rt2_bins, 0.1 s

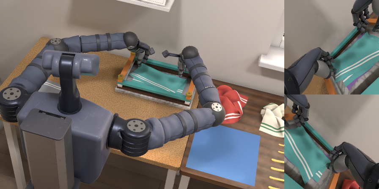R 674 -277 886, 3 0 -100, 98 20 3, 21, tips 15 29 125, 21 64 125, 4 64 125, -13 64 122, -28 67 109. L 675 -88 885, 4 0 -100, -97 24 -4, 20, tips 15 -29 125, 21 -64 125, 4 -64 125, -13 -65 122, -28 -67 109. Base. Camera -839 -427 2144, 71 15 -69, 28 -96 8

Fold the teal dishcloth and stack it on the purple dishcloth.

0 125 129 130 128 128 128 200 128 128 128 128 128 128 128 128 128 128 128 128 128 128 128 124 128 129 128 128 128 202 128 128 128 128 128 128 128 128 128 128 128 128 128 128 128 128 128 128
